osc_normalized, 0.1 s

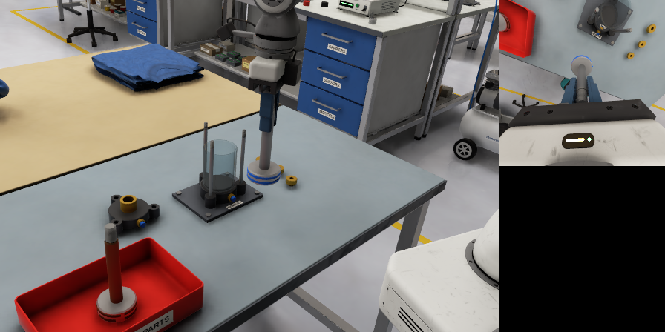R 371 336 247, -1 -1 -100, 73 -68 0, 19. Camera -327 716 611, 77 -39 -50, -41 -91 7

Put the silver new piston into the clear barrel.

[0.141, 0.026, 0.090, 0.009, -0.006, -0.028, 1.00]
